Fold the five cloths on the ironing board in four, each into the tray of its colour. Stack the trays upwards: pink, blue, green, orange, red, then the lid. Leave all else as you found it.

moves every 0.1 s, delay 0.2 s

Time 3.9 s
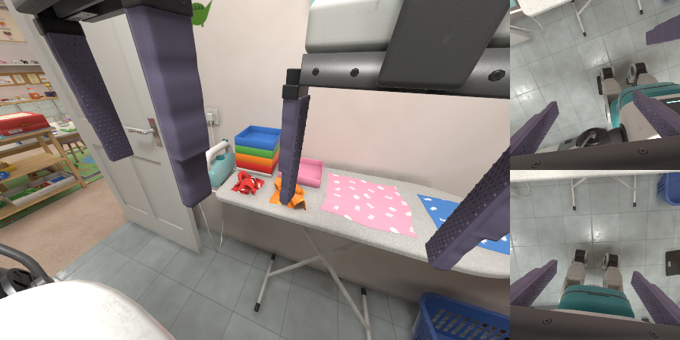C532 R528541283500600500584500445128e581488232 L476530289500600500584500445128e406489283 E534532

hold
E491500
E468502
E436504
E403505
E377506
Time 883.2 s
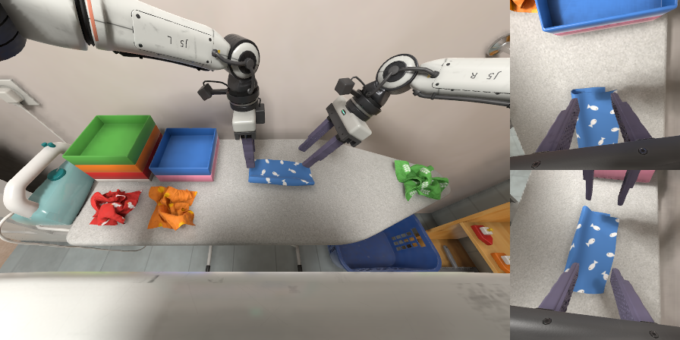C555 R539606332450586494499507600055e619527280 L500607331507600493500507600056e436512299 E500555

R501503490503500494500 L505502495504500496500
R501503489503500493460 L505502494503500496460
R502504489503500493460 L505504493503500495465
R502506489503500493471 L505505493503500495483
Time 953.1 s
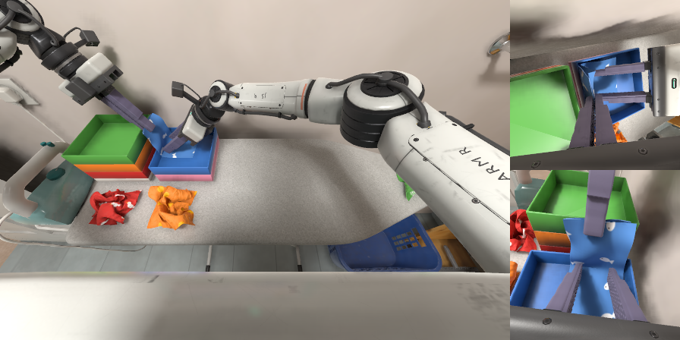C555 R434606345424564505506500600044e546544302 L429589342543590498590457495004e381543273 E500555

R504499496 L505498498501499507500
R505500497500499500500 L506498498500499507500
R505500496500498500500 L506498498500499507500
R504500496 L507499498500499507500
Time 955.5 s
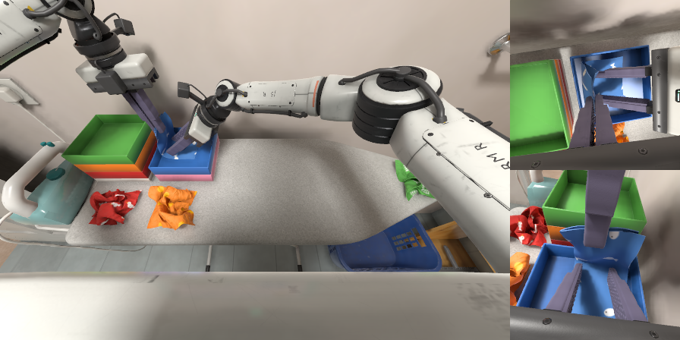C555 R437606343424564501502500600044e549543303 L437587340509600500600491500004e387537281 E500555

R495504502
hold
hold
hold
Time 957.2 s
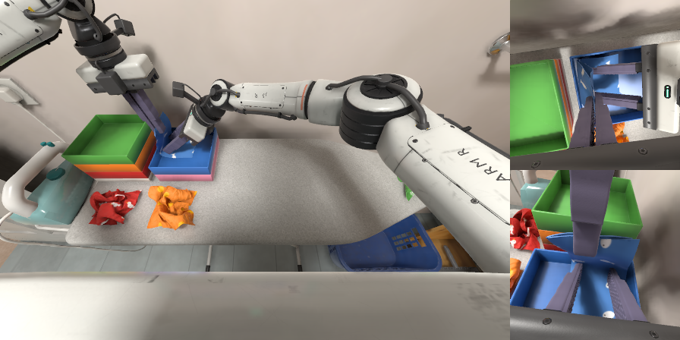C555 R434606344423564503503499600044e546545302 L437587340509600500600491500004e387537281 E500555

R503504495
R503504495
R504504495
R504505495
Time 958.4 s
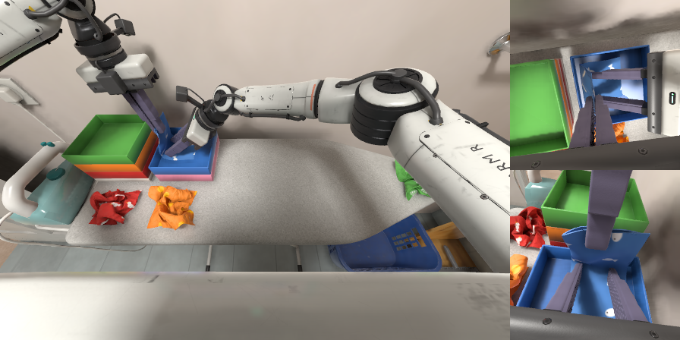C555 R436607342423563503503499600044e550543303 L437587340506600500600494500004e389536282 E500555

L505499502500501505500
L506501501500501505500
L507502501500501504500
L508502502501501504500
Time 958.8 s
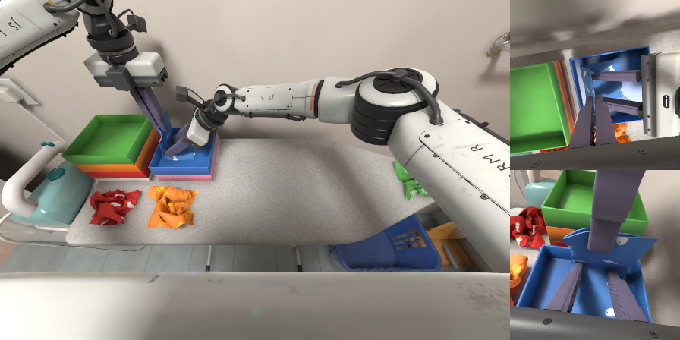C555 R436607342423563503503499600044e550543303 L440586341497600500600503498004e393535286 E500555

L507503502500501503500
L507503500500501503500
L507503500
L507503500500500502500
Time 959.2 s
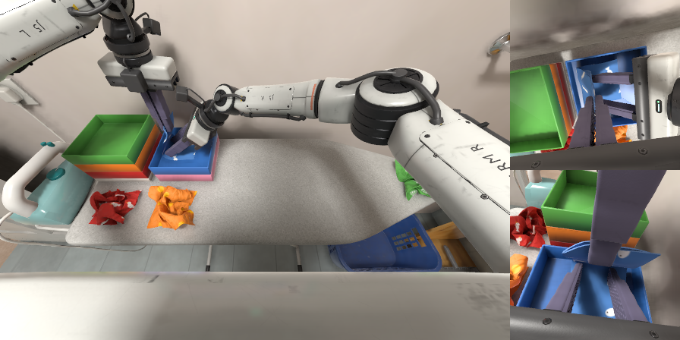C555 R436607342423563503503499600044e550543303 L443587341492600500600508497004e397534288 E500555

L506504501
L505503501500500501500
hold
L501500500
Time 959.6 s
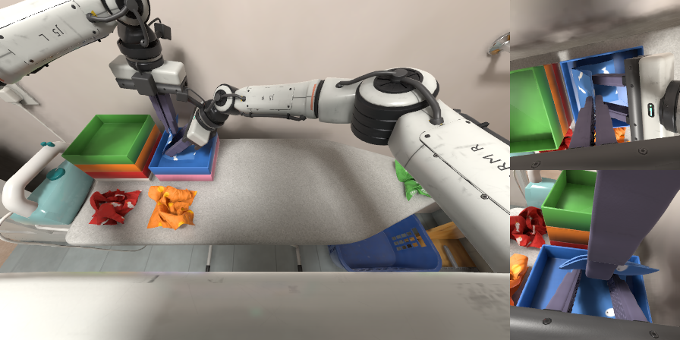C555 R436607342423563503503499600044e551543303 L446589341489599500599511497004e399535290 E500555

hold
hold
R505502497498500498500 L500502501501500498500
R509498497 L500504501
R512496498 L500504501500500498500
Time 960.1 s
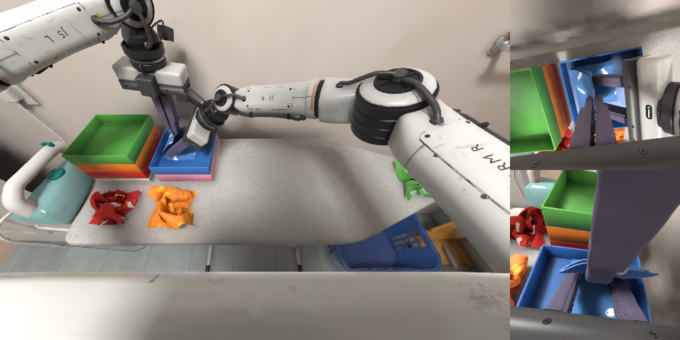C555 R436607342423564503503499600044e551543303 L446589341489599500599511497004e398535290 E500555

R515496499
R517497500 L500501500
R518497500 L501502500
R518496500 L501502500500500501500
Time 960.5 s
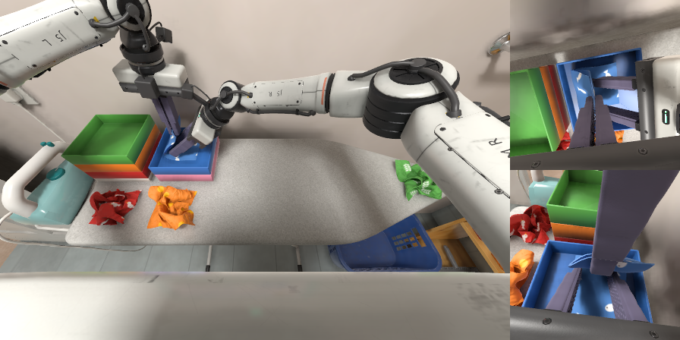C555 R442605341424565502503501600044e557540304 L446590341492600501600508497004e398536289 E500555

R517495500500499500500 L501503501
R517494499 L501503501
R518492499499499499500 L501503500500500501500
R518492500 L502503500
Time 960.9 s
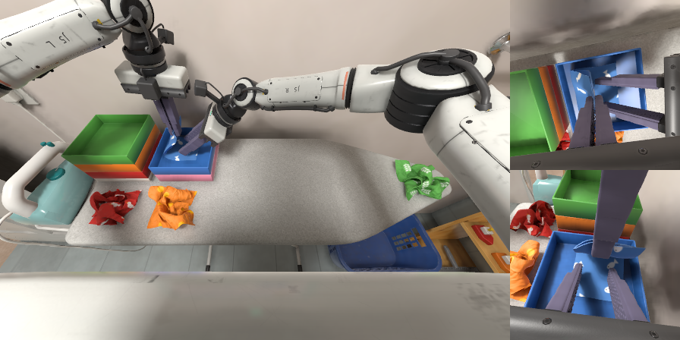C555 R450603341424565502503501600044e565538304 L446591341491600501600509497004e399536290 E500555

R517491500500499500500 L502503500
R518491499500499500500 L501503500500500501500
R518490499500499499500 L501504500
R517490500500499498500 L502504501500500501500
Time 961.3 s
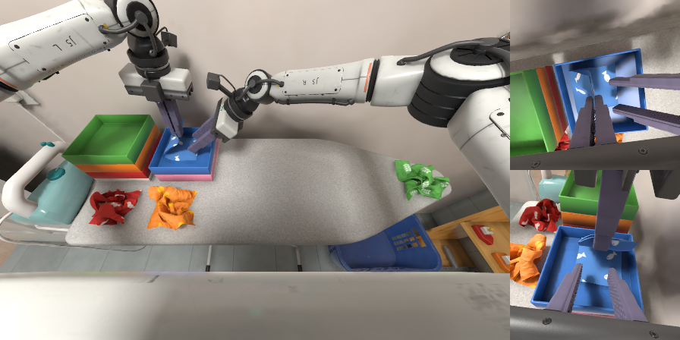C555 R458600341424565501502501600044e572534304 L447592342490600501599510497004e399536290 E500555

R517490500 L502504501500500501500
R518489500500499499500 L502504500500500501500
R518489500500499499500 L502504500500500501500
R517490499500499498500 L502504501
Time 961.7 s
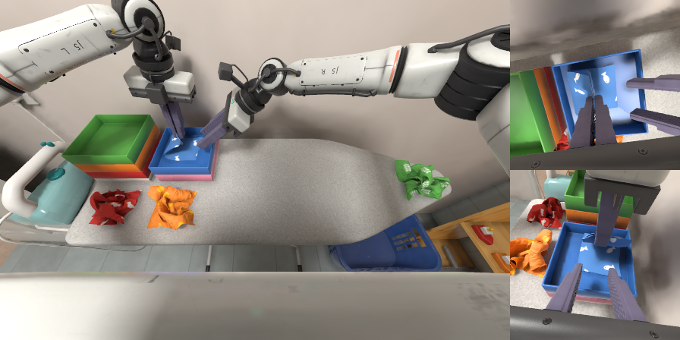C555 R466595341425567500501501600044e579530302 L448594342488599501599512497004e401537291 E500555

R517490500 L501504501500500501500
R517492499499500498500 L501504501
R517492500500500498500 L502504501500500501500
R517493500500499498500 L502505500500500501500
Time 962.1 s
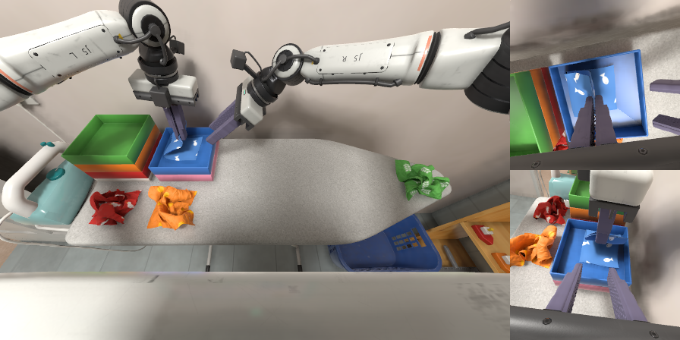C555 R474590340427569499500501600044e584527300 L449596342487599500599513497004e402538292 E500555

R517495499500499498500 L501505500500500502500
R517495500500500498500 L501505501
R517496500500500497500 L502505501500500501500
R516496500500500497500 L502505500
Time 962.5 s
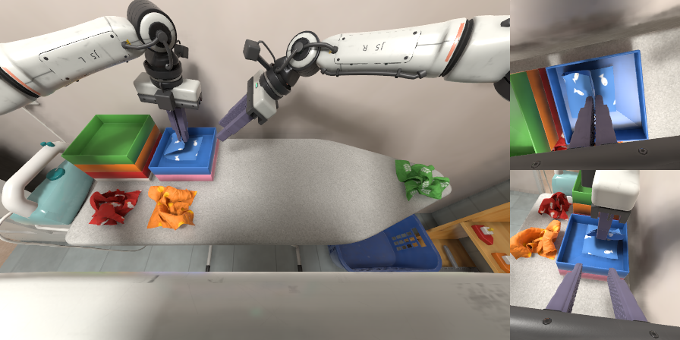C555 R481588340429570499500501600044e589524298 L449598342485599500599515497004e403538293 E500555

R516497500 L501505500501500501500
R515498500499500498500 L501505501
R513498499 L502504501500500501500
R508498500500500499500
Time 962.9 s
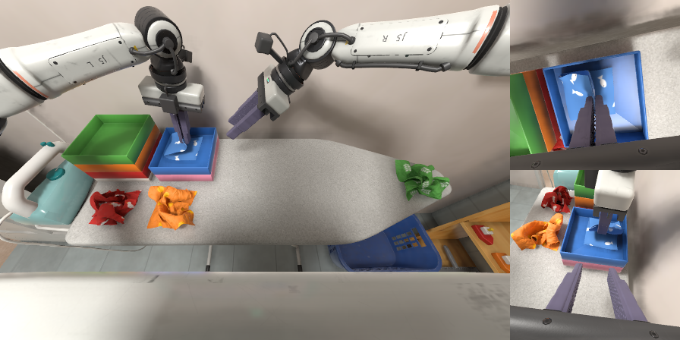C555 R488586340431573499500501600044e593522296 L450600342484599501599516497004e404539293 E500555

L500501500
hold
hold
hold
